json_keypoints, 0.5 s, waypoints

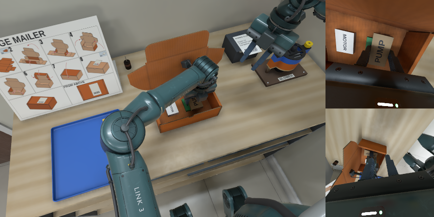R 500 -169 227, 0 26 -97, -86 -49 -13, 30. L 531 -22 39, 13 0 -99, 0 -100 0, 47. Base. Camera 196 174 678, 46 -10 -88, -29 -96 -5
{"right": {"points": [499.6, -199.6, 342.8, 521.4, -156.7, 230.1, 478.0, -181.3, 223.5]}, "left": {"points": [515.0, -22.7, 157.9, 531.1, -55.7, 38.8, 530.8, 11.0, 39.0]}, "base": [0.0, 0.0, 0.000]}

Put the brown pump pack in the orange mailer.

{"right": {"points": [500.3, -199.6, 342.8, 522.1, -156.9, 229.9, 478.8, -181.7, 223.4]}, "left": {"points": [515.4, -22.7, 149.9, 531.8, -63.2, 30.9, 530.1, 18.4, 30.9]}, "base": [0.0, -0.1, 0.000]}
